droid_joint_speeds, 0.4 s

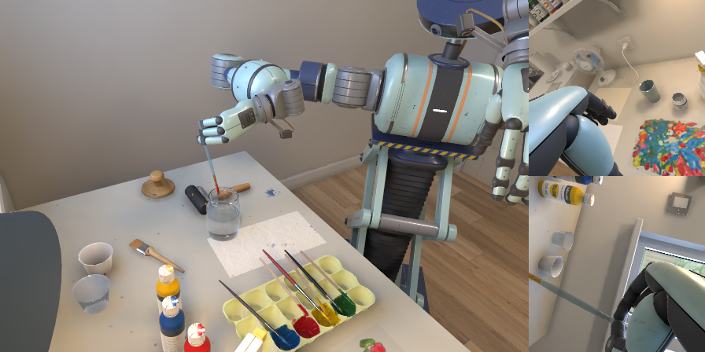R joints 106 92 -94 140 22 -107 14, 389 -545 268, -8 -92 -39, 99 -12 7, 0, tips 18 38 106, 19 52 108, 6 45 63, -10 42 56. L joints 115 1 -71 59 69 -100 54, 609 -45 417, 0 0 -100, -100 0 0, 96, tips 15 12 123, 21 -106 124, 4 -106 125, -13 -107 122. Torso joints 265. Camera 1110 -271 680, -82 -14 -56, -21 98 7

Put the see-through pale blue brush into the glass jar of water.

[-0.35, 0.00, -0.22, 0.05, -0.22, 0.11, 0.41, 0.99, 0.000, 0.000, 0.000, 0.000, 0.000, 0.000, 0.000, 0.000, 0.000, 0.000, 0.000, 0.000, 0.00, 0.00, 0.00, -0.01, 0.00, 0.00, 0.00, 0.00, 0.000, 0.000, 0.000, 0.000, 0.000, 0.000, 0.000, 0.000, 0.000, 0.000, 0.000, 0.000, 0.000]
